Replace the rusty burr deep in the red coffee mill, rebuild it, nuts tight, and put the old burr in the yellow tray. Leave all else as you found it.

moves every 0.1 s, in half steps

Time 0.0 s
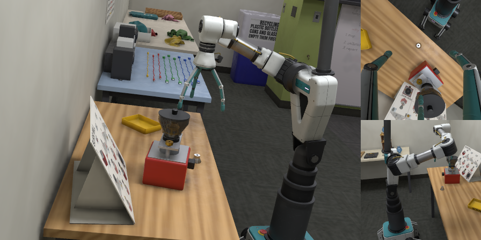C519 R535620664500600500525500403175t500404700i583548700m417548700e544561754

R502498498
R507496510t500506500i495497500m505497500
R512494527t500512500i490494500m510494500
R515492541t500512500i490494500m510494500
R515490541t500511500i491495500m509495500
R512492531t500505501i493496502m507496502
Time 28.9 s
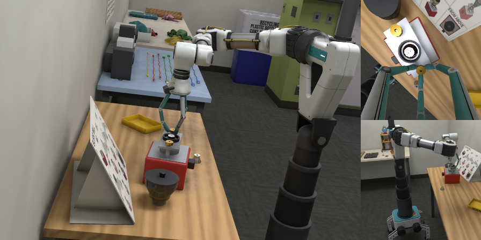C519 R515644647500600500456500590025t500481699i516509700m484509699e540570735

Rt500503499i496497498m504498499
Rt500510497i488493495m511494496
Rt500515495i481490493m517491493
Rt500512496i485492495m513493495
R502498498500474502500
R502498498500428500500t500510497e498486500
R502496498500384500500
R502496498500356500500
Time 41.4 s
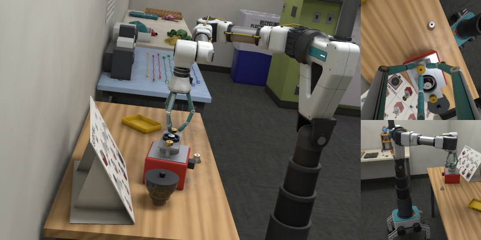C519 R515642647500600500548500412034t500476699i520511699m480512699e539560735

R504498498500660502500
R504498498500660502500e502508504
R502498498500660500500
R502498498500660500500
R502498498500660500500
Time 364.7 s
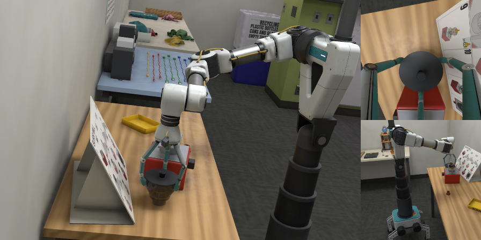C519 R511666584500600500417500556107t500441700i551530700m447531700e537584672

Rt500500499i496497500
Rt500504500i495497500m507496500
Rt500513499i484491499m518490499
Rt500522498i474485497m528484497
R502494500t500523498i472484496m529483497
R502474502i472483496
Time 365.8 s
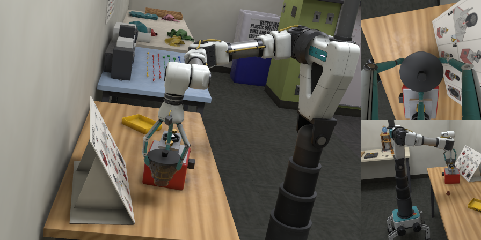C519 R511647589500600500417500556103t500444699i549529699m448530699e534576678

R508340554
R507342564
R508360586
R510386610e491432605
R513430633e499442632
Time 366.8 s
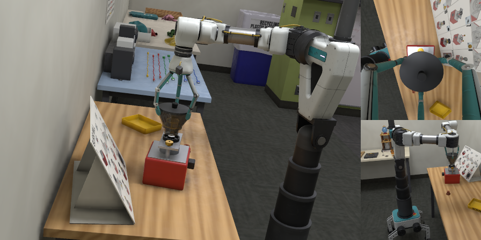C519 R514621629500600500417500556103t500444699i549529699m448530699e533559717

R506508530
hold
hold
hold
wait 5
R504506498
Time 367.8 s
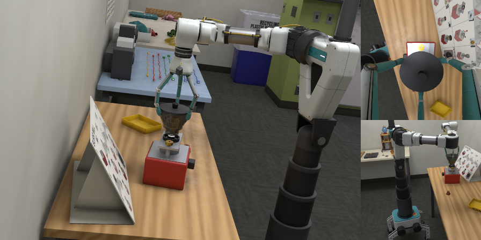C519 R514622632500600500417500556103t500444699i549529699m448530699e534560720

R506514498
R506522498i471484497m528482498
R506522498
R504522498
R504518498
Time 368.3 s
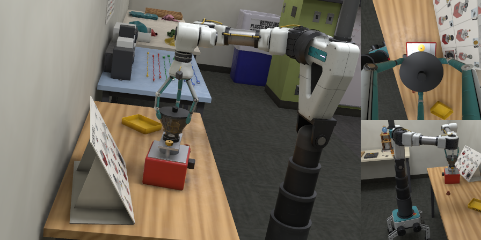C519 R515625631500600500417500556103t500444699i549529700m447530699e534562720

R502512498
hold
hold
Ri473483496m530483497
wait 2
Rt500510500i486492499m515492500
Rt500501500i500501500m499500500
Rt500499500i501501500
Rt500499500i501501500m499501500
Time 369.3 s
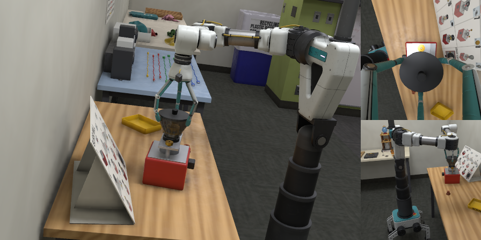C519 R515627631500600500417500556107t500442699i550530699m445531699e534563720

Rt500498500i501500500m499501500
Rt500498500i502501500m498501500
Rt500490500i507503500m493504500
Rt500486500i512506500m489507500
Rt500485500i514507500m487508500
Rm493505500
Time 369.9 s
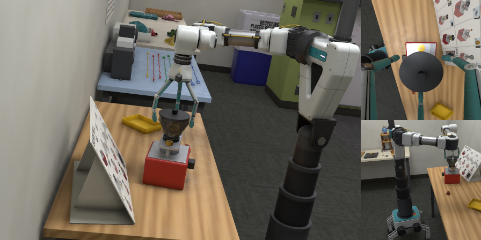C519 R515627631500600500417500556140t500425699i564537700m432539700e534563720

Rm499501500
Rm502499500
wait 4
R504496500
hold
hold
hold
R502488498
R502470498
R502450498
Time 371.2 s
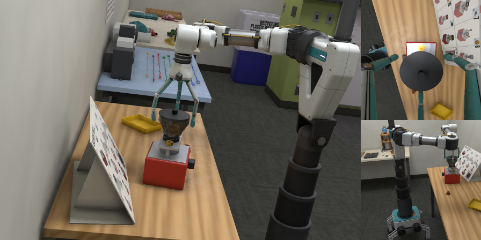C519 R515626632500600500417500556142t500423699i566539700m433539700e534562720

R502434498
R504434498
R504444498
R504462498
hold
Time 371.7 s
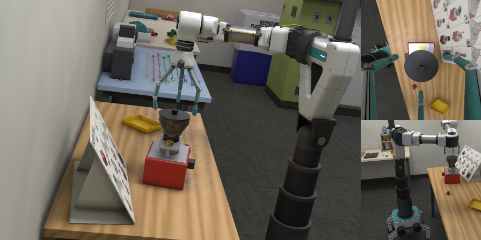C519 R515615631500600500417500556142t500423699i566539700m433539700e533557720

hold
hold
hold
R507492520t500504501i498498500m502499500e508492526
R515490543t500510501i493496500m507496500
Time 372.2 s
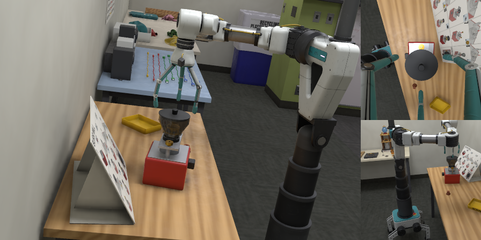C519 R515614632500600500417500556138t500425700i565537699m434538700e533557720

R524486581t500513500i490494500m510494500
R534486612t500511500i489494500m510494500
R540488636t500511500i489494500m510494500
R545496647t500512500i489494500m510494500
R544526643t500511500i489494500m510494500
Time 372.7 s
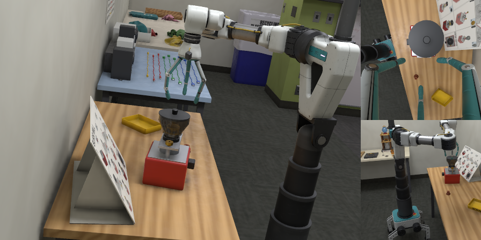C519 R521612656500600500417500556098t500446700i548528699m450528699e542556740

R541562629t500512500i490494500m510494500
R536598612t500512500i490494500m510494500
R531618598t500512500i490494500m510494500e585536594
R528630588t500512500i490494500m510494500e580534579
R526636582t500512500i490494500m511494500
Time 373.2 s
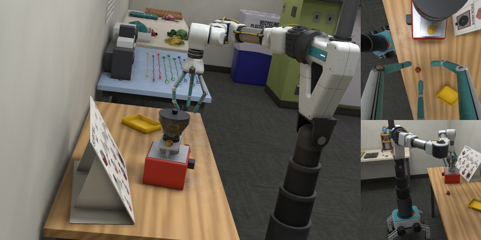C519 R527632677500600500417500556060t500466700i532518700m466519700e557562761

R526640580t500506500i490494500m511494500
R526640578t500506500i496498500m510495500
R526638578i496498500m505497500
R525632574t500503499i497498499m502499499
R523618567t500509498i487492497m510494497
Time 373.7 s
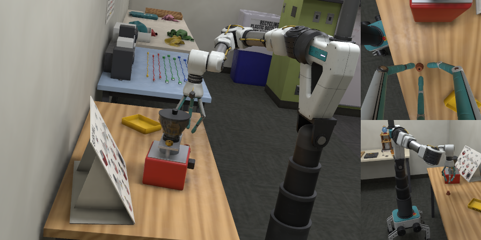C519 R531660693501600500417500556039t500474699i523513699m477513699e570568771

R520600557t500501500i499499500m501500500
R515574541t500498501
R510550527
R507526514
R504512506
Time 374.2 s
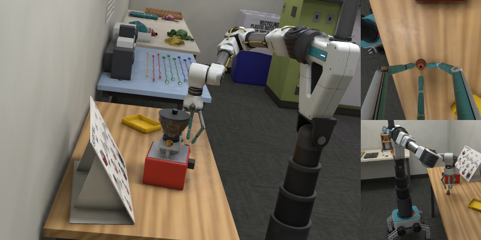C519 R533672700500600500417500556038t500474700i522513699m478513699e576570775

hold
hold
hold
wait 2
R502514496
R500532494
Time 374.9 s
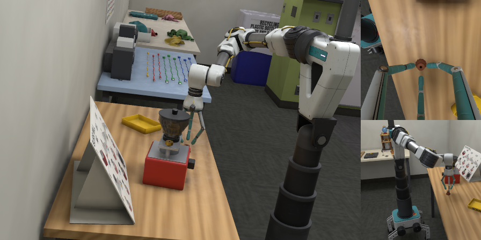C519 R533674700500600500417500556039t500474700i522513699m478513699e576571775

R500540494
R500536496
R502522498e496502496
hold
hold
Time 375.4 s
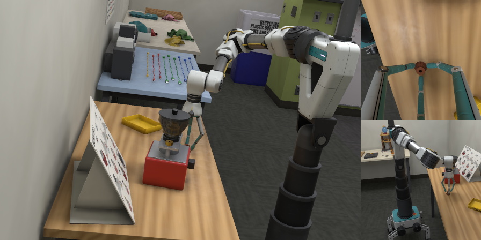C519 R533680699500600500417500556039t500474700i522513699m478513699e574573773

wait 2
R502498498
Rt500503500i498499500m502498500
Rt500505500i496498500m504497500
Rt500505500
Rt500505500i496498500m504498500
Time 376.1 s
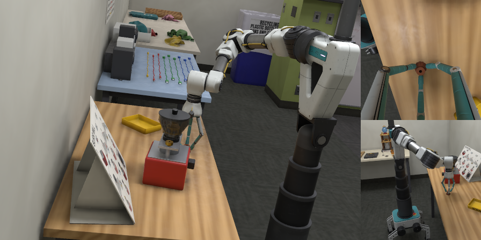C519 R533680699500600500417500556030t500479700i519511699m482511699e574573773

Rt500505500i496498500m504498500
Rt500505500i496498500m504498500
Rt500506500i496498500m499500500
Rt500500499i496498501m499500500
Rt500499499i501500500
Rt500507497i493495497m509495497
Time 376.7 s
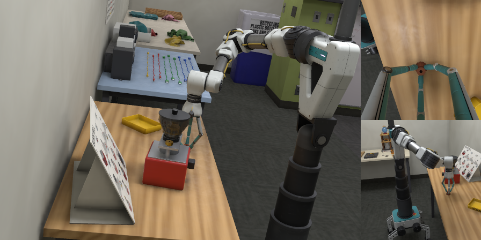C519 R533680699500600500417500556023t500483699i514509700m482510700e574573773

Rt500514496i487492494m515491495
Rt500512497i488493495m514492495
R502494500t500512497i485491495m515492495
R494482506i485491494
R483468517i485490494m516491495
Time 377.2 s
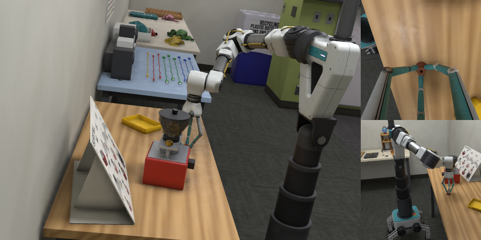C519 R533680700500600500417500556019t500486699i514509699m485509699e574573773

R459460541t500512496i484490493m516491494
R435456567i483490493
R412456590t500514495i481489492m518490493
R399456603t500516494i479488491m520488492
R393458610
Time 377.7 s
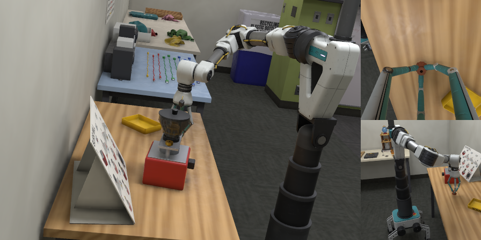C519 R520672712500600500417500556018t500487699i514509699m485509699e577568776

R392462612i479487491
R390470612m521489492
R390478612
R391484610e469502480
R395490608e462504475
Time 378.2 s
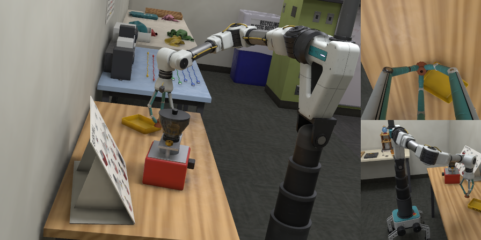C519 R498667734501600500417501556018t500487699i514509699m486509699e575566775

R408492595i480488492e460504473
R423494580
R446496558
R465498539i479487491
R481498519
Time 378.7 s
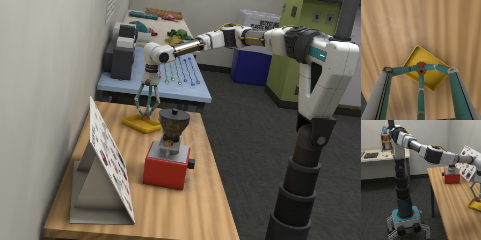C519 R483667749501600500417501556018t500487698i514509699m486510699e569567770

hold
hold
hold
hold
R500514504
R497532510
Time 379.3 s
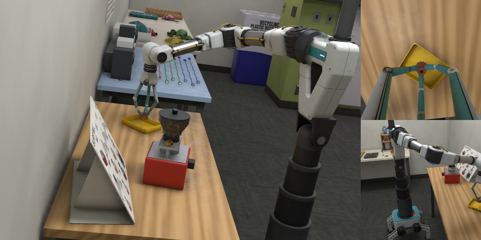C519 R481668751500600500417500556018t500487698i514509699m486510699e568567770

R495548510i479488491m521489491
R496554506
R500546502
R502534500
hold
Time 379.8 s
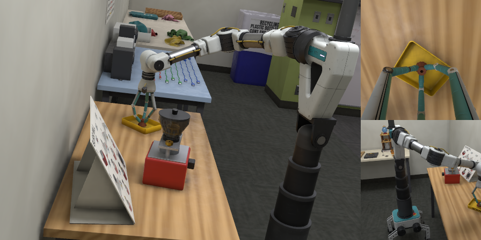C519 R480678752500600500417500556018t500487698i514509699m486510699e566571767

R504506500
hold
hold
Rt500507498i489494496m511494496
Rt500499500i499500500m500499500
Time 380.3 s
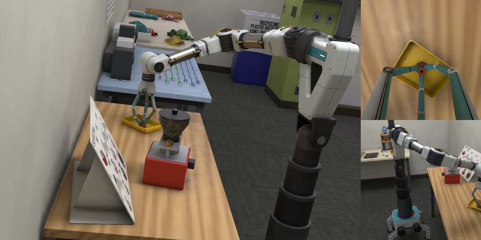C519 R480679752500600500417500556019t500487699i514509699m486510699e566572767

Ri501501500m499500500
Rt500499500i501501500m499501500
Rt500499500i501501500m499501500
Rt500498500i502501500m498501500
R502496498t500491500i506503500m494503500
Rm495502500
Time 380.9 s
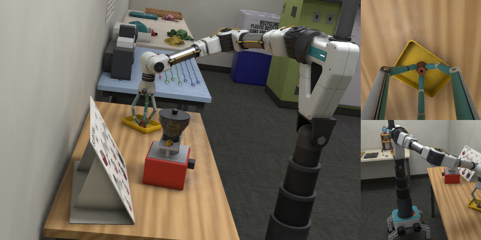C519 R480679752500600500417500556033t500479699i520512700m480513700e566572767

hold
Rt500498501
hold
R502494498t500499500
hold
hold
R504496498
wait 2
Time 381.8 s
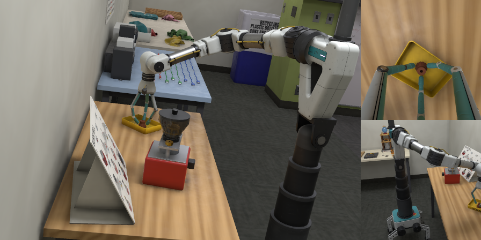C519 R480678752500600500417500556038t500474699i522513700m479513700e566572767

R504472500t500497500i503501500m497501500
R504444498t500491500i507504500m492504500
R512400495t500490500i509505500m491505500
R523370488
R535346485e541448537
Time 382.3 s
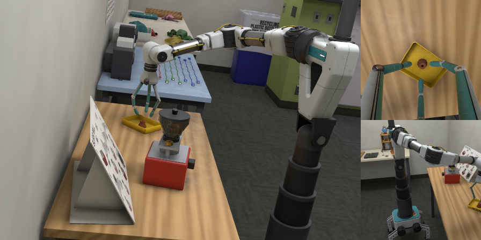C519 R482664751500600500417500556059t500464699i531518700m469518700e569568770

R543340481e545446537
R551358478
R558392476
R556434476
R549466481
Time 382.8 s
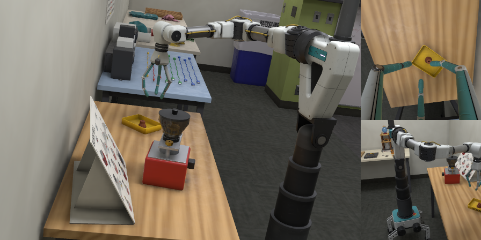C519 R491642748499600501417499556060t500464699i532518700m469518700e578559777

R531486486
hold
hold
R504498498
hold
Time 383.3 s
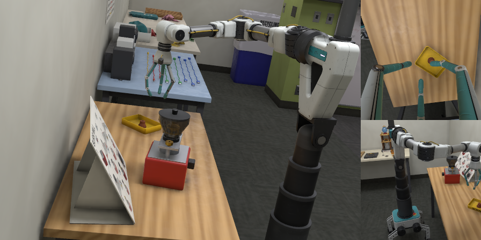C519 R494641746500600500417500556060t500464699i532518700m469518700e580558779

hold
hold
hold
hold
hold
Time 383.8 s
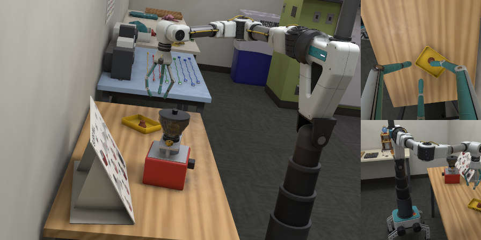C519 R494641747500600500417500556060t500464699i532518700m469518700e580558779

done
